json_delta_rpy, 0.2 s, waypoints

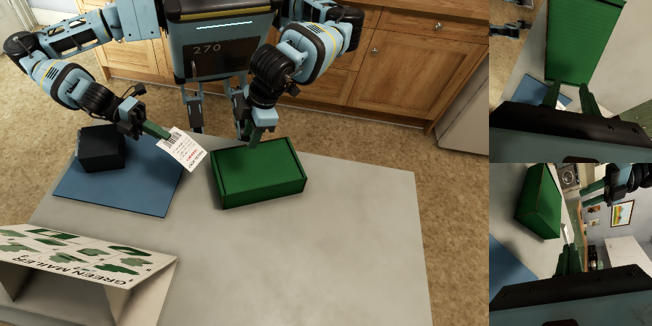R 480 -233 1060, 64 74 -19, 12 15 98, 0. L 557 -27 1088, 2 -17 -98, 100 0 2, 36. Base. Camera 1065 -201 1714, -56 18 -81, 26 97 3

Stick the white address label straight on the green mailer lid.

{"right": {"position": {"x": 4.9, "y": 10.5, "z": -0.6}, "rotation": {"roll": 0.0, "pitch": 0.0, "yaw": -2.0}}, "left": {"position": {"x": 0.0, "y": 0.0, "z": -0.1}}, "base": {"forward": 0.0, "left": -0.1, "turn_left": 0.0}}
